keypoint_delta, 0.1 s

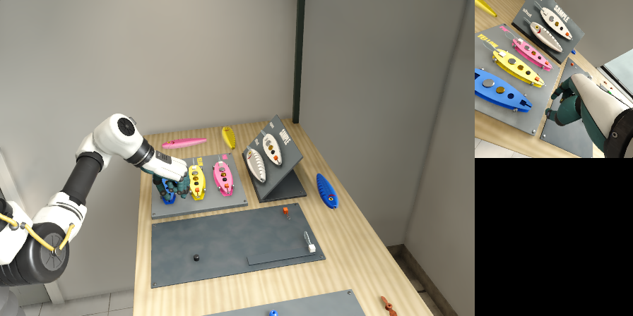R -178 587 770, 0 100 0, 98 0 18, 13, tips 15 28 124, 15 67 126, 6 44 72, -10 39 63, -22 40 57. Base. Camera 646, -2 53 85, 100 4 0

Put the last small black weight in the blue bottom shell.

R520500444499501500499501500t500501500i500500500m500500503r500500501l500500502 B500500500
